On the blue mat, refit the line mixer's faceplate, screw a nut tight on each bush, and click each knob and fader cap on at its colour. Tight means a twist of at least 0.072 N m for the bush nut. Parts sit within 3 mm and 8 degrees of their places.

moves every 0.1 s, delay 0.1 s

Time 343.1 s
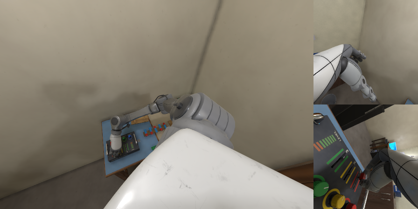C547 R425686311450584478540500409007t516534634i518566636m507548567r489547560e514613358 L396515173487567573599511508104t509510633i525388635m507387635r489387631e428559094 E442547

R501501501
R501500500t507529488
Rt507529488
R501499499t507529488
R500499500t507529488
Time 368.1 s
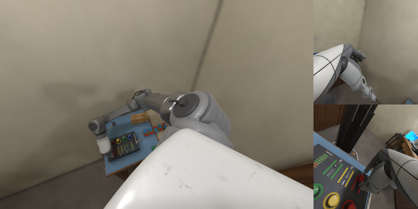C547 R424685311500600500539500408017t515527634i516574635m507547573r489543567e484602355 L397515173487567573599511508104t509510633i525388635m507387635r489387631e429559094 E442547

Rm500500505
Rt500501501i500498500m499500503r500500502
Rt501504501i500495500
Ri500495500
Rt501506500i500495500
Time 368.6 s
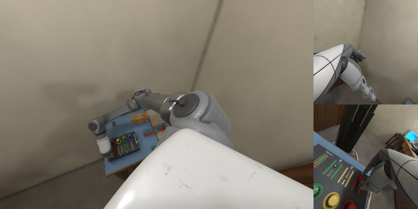C547 R424684311500600500539500408013t515530635i517571636m506546580r489543571e484602355 L397515173487567573599511508104t509510633i525388635m507387635r489387631e429559094 E442547

Rt501506500i500495500
Rt501505500i500494500
Rt501505500i500494500
Rt501505500i501494500
Rt501505500i501494500
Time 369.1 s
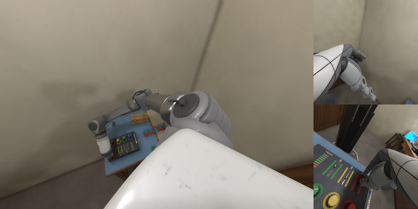C547 R424684311500600500539500408001t516538635i517563636m506547580r489543571e484602355 L397515173487567573599511508104t509510633i525388635m507387635r489387631e429559094 E442547

Rt501505500i501494500
Rt501505500i501495500
Rt500502499i500497499
Rt501510497i502488496m500500499r500500499
R502501500t501512496i501489496m501500496r500500497
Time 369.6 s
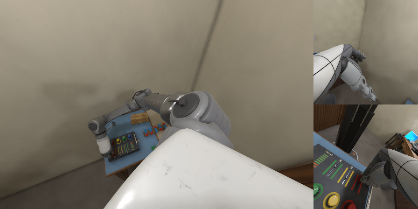C547 R424684311500600500539500408000t517542635i518555635m506547580r489543571e484602355 L397515173487567573599511508104t509510633i525388635m507387635r489387631e429559094 E442547

R502502500t501505499i500499500r500500497
R502503500t501504499i500501500
R501504500t501504499i500501500m500500501r500501500
R501506500t501506499i500498500r500500501
R502508500t501505499i500499500m500500502r500500502
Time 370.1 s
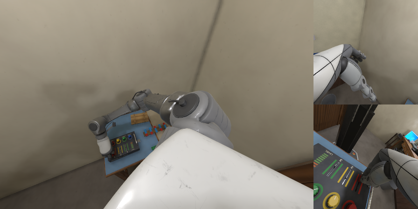C547 R424686310500600500539500408000t517542635i518554635m507547577r489544568e484603355 L397515173487567573599511508104t509510633i525388635m507387635r489387631e428559094 E442547

R502510501t502514496i502489496r500500501
R501513501t502516495i502487495m500500499r500500499
R501514501t502517495i502486495m500500497r500500497
R500500501500500500500t502518494i502485494r500500497
R501500501t502519493i503484493m500500497r500501497
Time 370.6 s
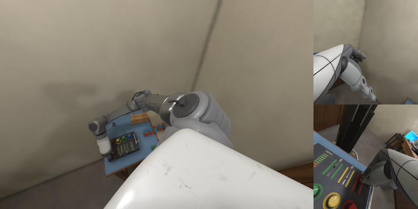C547 R423686311500600500539500408000t517542635i518553635m507547576r489544568e483603355 L396515173486567573599511508104t509510633i525388635m507387635r489387631e428559095 E442547

R501501500t501504499i500502501m500501498
Rm500500501r500500502
Rm500500504r500499504
Rt502516495i502489496r500499503
Rt502518494i502487495m500501500r500500499
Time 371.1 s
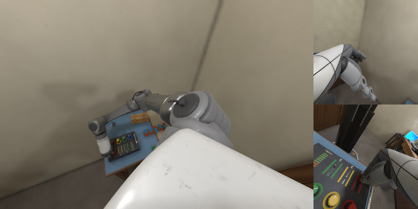C547 R423685311500600500539500408000t517542635i518555635m507547577r489544569e484603355 L397515173486567573599511508104t509510633i525388635m507387635r489387631e428559094 E442547

R503499500t501514495i501490496m500500499r500500499
R503497500t500502497i500502499m500500501r500500501
R503491500t498490499i498515501m500500503r500500503
R502485500t498486500i498515501r500500503
R510484503500505501500t498488500i498512500
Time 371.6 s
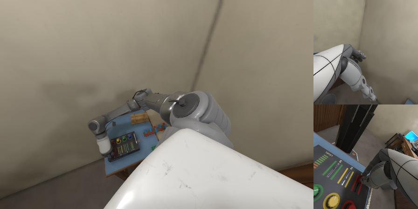C547 R424683310500600500539500408000t517539634i517563636m507547579r489544570e485602356 L397515173487567573599511508104t509510633i525388635m507387635r489387631e429559094 E442547

R522487510500513501500
R530489514500517502500
R532491515499518502500
R532494514499518502500i500501500
R532496513500518501500
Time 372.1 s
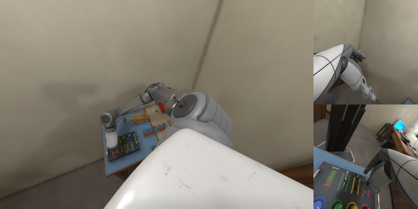C547 R436677316497600500514501401013t515530634i516570635m507547580r489544571e502598366 L397515173487567573599511508104t509510633i525388635m506387635r489387631e428559094 E442547

R531497513501518501500
R531498514501518501500
R532499514501518502500
R532500514501518502500
R532500514501518501500
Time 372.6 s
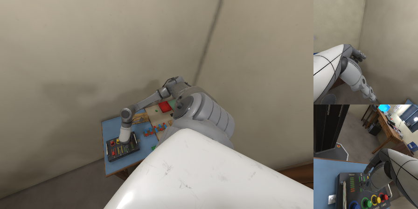C547 R453676324495600504479503402013t515530634i516571635m507547580r489544571e528592372 L396515173487567573599511508104t509510633i525388635m507387635r489387631e428559094 E442547

R531500513501518501500
R531500513501518502500
R531500513501518502500
R531500513501518502500
R531500513501518502500
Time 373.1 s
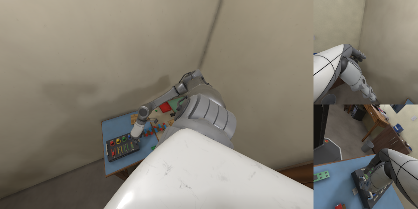C547 R469676332495600508447504415013t515530634i516571635m507547580r489544571e551583372 L396515173487567573599511508104t509510633i525388635m507387635r489387631e428559094 E442547

R531500513502518501500
R531500513502518501500
R531500513501518502500
R531500513501518502500
R531500513502518501500
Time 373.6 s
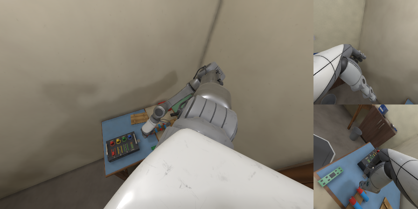C547 R486676339495599512421503439013t515530634i516571635m507547580r489544571e568572369 L396515173487567573599511508104t509510633i525388635m507387635r489387631e428559094 E442547

R531500513502518501500
R530500513502518502500
R531500513502518502500e522486489
R531500513502518501500e522489487
R532500514501518501500e518488489
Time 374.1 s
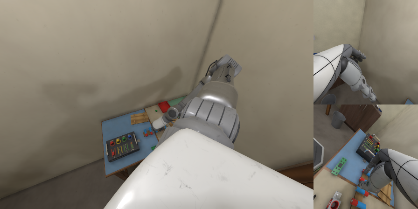C547 R502676347498599516405503470013t515530634i516571635m507547580r489544571e578561365 L396515173487567573599511508104t509510633i525388635m507387635r489387631e428559094 E442547

R532500514502518501500
R531500514502518501500
R530500514502518501500
R530500514502518500500
R531500513502518500500
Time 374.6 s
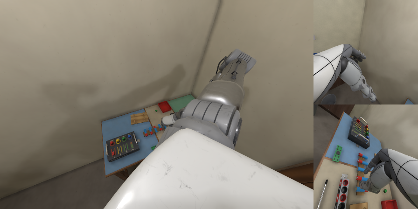C547 R518676355502598518400501504013t515530634i516571635m507547580r489544571e585553361 L396514173487567573599511508104t509510633i525388635m507387635r489387631e428558094 E442547

R531500513502518499500
R530500513502518499500
R530501513502518499500
R530501513501519498500
R529500514501519498500
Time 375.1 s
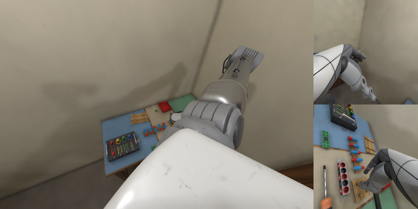C547 R535676363509598519407502538013t515530634i516571635m507547580r489544571e588549359 L396514173486567573599511508104t509510633i525388635m507387635r489387631e428558094 E442547

R529499514502518498500
R530500514502518498500
R530500514502518498500
R529500514501518498500
R529500514501518498500
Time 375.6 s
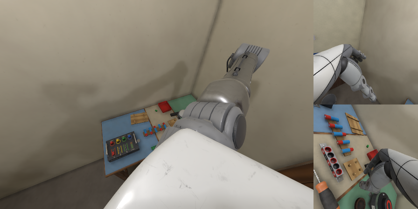C547 R552676371518597516426503567013t515530634i516571635m507547580r489544571e590546357 L396514173486567573599511508104t509510633i525388635m507387635r489387631e427558094 E442547

R529500513502518498500
R529500513502518498500e499497501
R530500514501518498500
R529500515501518497500
R529500514501518497500
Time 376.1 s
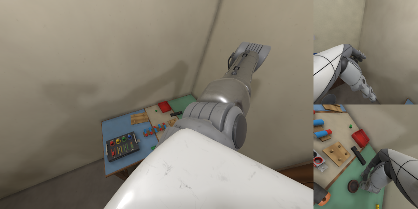C547 R568676378526596509453504588013t515530634i516571635m507547580r489544571e590544357 L396515173486567573599511508104t509510633i525388635m507387635r489387631e428559094 E442547

R529499514502518498500
R529499514502518498500
R529499514501518498500
R529499515501518498500
R529500515501518498500
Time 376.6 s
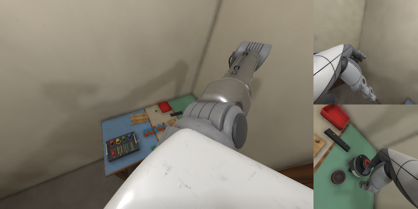C547 R584676386531595501486503599013t515530634i516571635m507547580r489544571e590543357 L396515173486567573599511508104t509510633i525388635m507387635r489387631e427559094 E442547

R530500514501518498500
R530501514501518498500
R528503513501518497500
R527506513501519497500
R527509513501518498500
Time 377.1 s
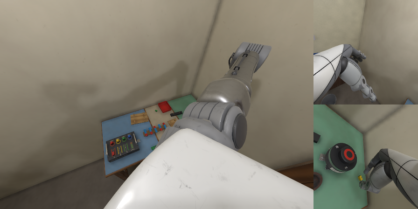C547 R601677394533594492521501598013t515530634i516571635m507547580r489544571e590544357 L396515173486567573599511508104t509510633i525388635m506387635r489387631e427559094 E442547

R526513513500518498500
R525517513500518498500
R522520511500517498500
R520520510500516498500
R515516508499512498500
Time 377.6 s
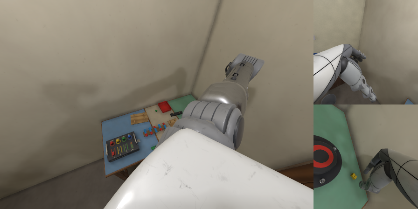C547 R615686400530593481553500585013t515530634i516571635m507547580r489544571e591555356 L396515173487567573599511508104t509510633i525388635m507387635r489387631e427559094 E442547

R507509504499507499500
R502503501
hold
hold
hold
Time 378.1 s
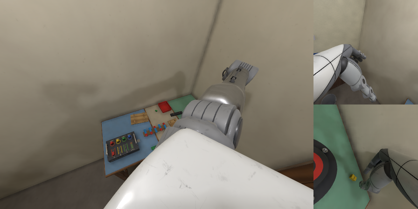C547 R618689402529593477561501580013t515530634i516571635m507547580r489544571e590562356 L396515173486567573599511508104t509510633i525388635m506387635r489387631e428559094 E442547

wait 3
R499500499
hold
R499499499
hold
hold
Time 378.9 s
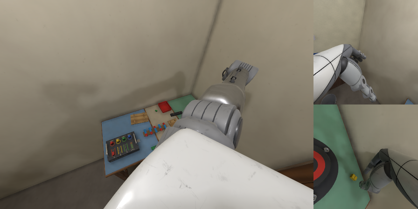C547 R617690402529593477560501580013t515530634i516571635m507547580r489544571e590562356 L396515173486567573599511508104t509510633i525388635m507387635r489387631e427559094 E442547

R499508501
R499516503501500499500
R499518502
R499516501
R499512500
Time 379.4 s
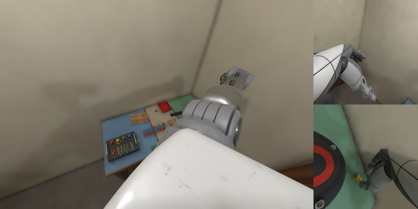C547 R617696402530593477561500580013t515530634i516571635m507547580r489544571e590569354 L396515173486567573599511508104t509510633i525388635m507387635r489387631e427559094 E442547

R500508500
R500504500
R500501499
hold
hold
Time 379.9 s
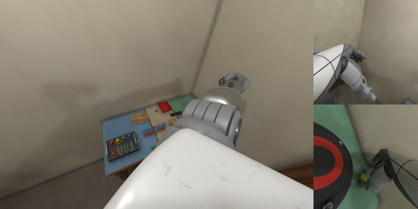C547 R617699403530593478560499580013t515530634i516571635m507547580r489544571e590574353 L396515173486567573599511508104t509510633i525388635m506387635r489387631e428559094 E442547

Rt500501500i500499500
R499499499t500504500i500496500
hold
Rt500503500i500496500
Rt500503500i500496500
Ri500496500
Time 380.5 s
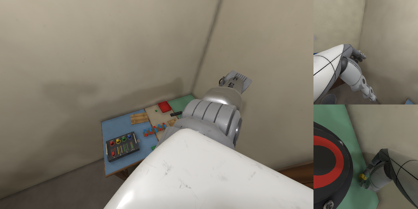C547 R617699403530593478560499580007t516534634i517566635m507547580r489544571e590574353 L396515173486567573599511508104t509510633i525388635m507387635r489387631e428559094 E442547

Rt500503500i500496500
Rt501503500i501495500
R500498500t501503500i501495500
R500495500t500506498i501493497r500500499
R500488499t501514495i502486494m500500497r500500497
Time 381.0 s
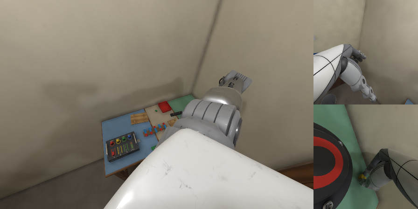C547 R617699403530593478560499580003t516536634i517562636m507547580r489544571e590573353 L396515173486567573599511508104t509510633i525388635m506387635r489387631e427559094 E442547

R500481499t502521492i503481491
R499476499t502520492m500500497r500500497
R499476499t502520493m500500497r500500497
R500484500t502519493m500500497r500500497
Rt502519493m500500497r500500497
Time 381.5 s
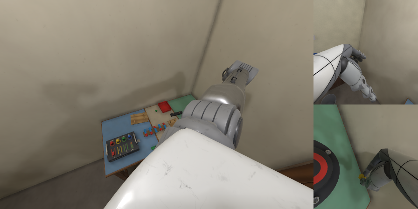C547 R617689402530593478560499580001t516537633i517561635m507548575r489544566e591563355 L396515173486567573599511508104t509510633i525388635m507387635r489387631e427559094 E442547

Rt502520493m500500497r500501497
Rt502520493m500500497r500501497
R497497498500499500500t502520493m500500497r500501497
R484485492500493500500t502520493m500500497r500501498
R469473486500486500500t502520493m500500497r500501498
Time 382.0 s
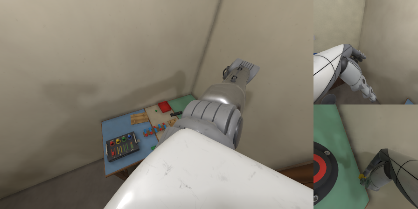C547 R615687402531593478559499581001t516537634i517561635m507548571r489545562e590560356 L396515173486567573599511508104t509510633i525388635m507387635r489387631e427559094 E442547

R461472482500482500500t502520493m500501497r500501499e493463507
R458478480499481501500t502520493e491471507
R456487479499482501500t502520493
R455494479499482500500t502520493
R455497479500482500500t502520493
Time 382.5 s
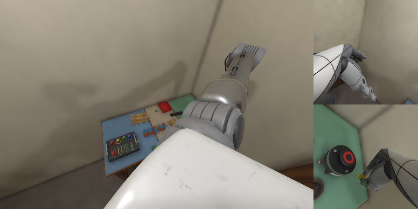C547 R594676392536593490529499596001t516537634i517561635m507549567r489546560e588546359 L396515173486567573599511508104t509510633i525388635m507387635r489387631e428559094 E442547

R454499479500482501500t502520493
R453500478499482501500t502520493
R453501478499482500500t502520493
R454501478500481500500t502520493
R454500479500481501500t502520493
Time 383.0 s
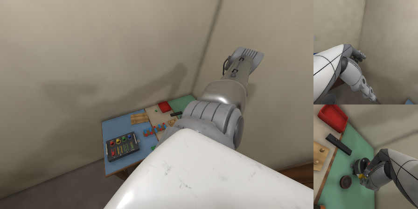C547 R569676381538592502495500600001t516538634i517561635m507549567r489546560e588549358 L396515173486567573599511508104t509510633i525388635m507387635r489387631e428559094 E442547

R455500479500482501500t502520493
R455500478500482501500t502520493e498520500
R455500479500482500500t502520493
R455500480499482500500t502520493
R455501479499482501500t502520493
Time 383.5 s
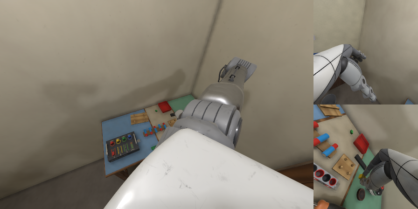C547 R544676370535592515461500592001t516538634i517561635m507549567r489546560e588560358 L396515173486567573599511508104t509510633i525388635m507387635r489387631e428559094 E442547

R456501478500482501500t502520493
R455500479500482500500t502520493
R455500480500482500500t502520493e489525502
R455500479499482501500t502520493e487523503
R455500479499482501500t502520493e486523503
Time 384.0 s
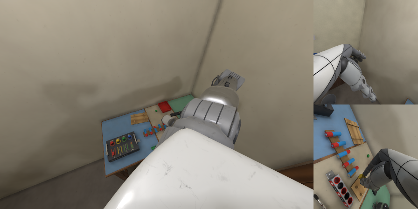C547 R519676359528592526432500574001t516538634i517561635m507549567r489546560e585574357 L396515173486567573599511508104t509510633i525388635m506387635r489387631e428559094 E442547

R456500479499482500500t502520493
R456500479499482500500t502520493
R456500480500482501500t502520493
R456500480500482501500t502520493e478520505
R457500480499482501500t502520493e475518506
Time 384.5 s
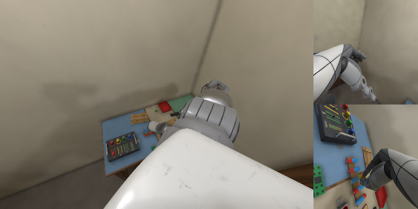C547 R494676347518592534411500546001t516538634i517561635m507549567r489546560e576588358 L396515173486567573599511508104t509510633i525388635m507387635r489387631e428559094 E442547

R457500480499482500500t502520493e474517506
R456500480499482500500t502520493e472517506
R456499480499482501500t502520493e470515506
R457499480499482501500t502520493e468513506
R456499480499482500500t502520493e466511506
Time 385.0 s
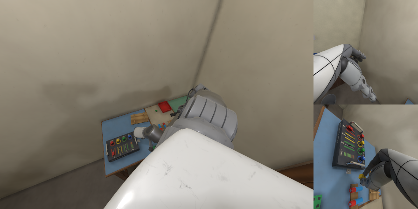C547 R469676336505592538401500514001t516538634i517561635m507549567r489546560e561598361 L396515173486567573599511508104t509510633i525388635m507387635r489387631e428559094 E442547

R457500481500482500500t502520493e464510506
R457502480500482501500t502520493e463508506
R458505481499482501500t502520493
R459508481499482500500t502520493
R462514483499483500500t502520493
